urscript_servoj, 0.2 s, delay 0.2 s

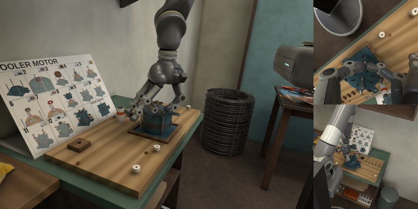R joints 19 38 23 127 -45 26 -15, 474 11 124, 0 0 -100, 73 69 0, 2, tips 0 -15 158, 30 115 164, 0 11 160, -30 116 164. Torso joints 885. Camera 305 635 379, 28 -90 -34, -95 -32 6
servoj([0.3336, 0.6628, 0.3955, 2.2112, -0.7821, 0.4478, -0.2542])
rq_move(251)
set_thumb([0.000, -0.015, 0.158])
set_index([0.030, 0.115, 0.164])
set_middle([0.000, 0.011, 0.160])
set_ring([-0.030, 0.116, 0.164])
set_torso([0.885])

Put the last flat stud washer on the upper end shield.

servoj([0.3103, 0.6855, 0.3680, 2.2054, -0.7948, 0.4192, -0.2273])
rq_move(253)
set_thumb([0.000, -0.014, 0.157])
set_index([0.030, 0.116, 0.164])
set_middle([0.000, 0.010, 0.159])
set_ring([-0.030, 0.119, 0.162])
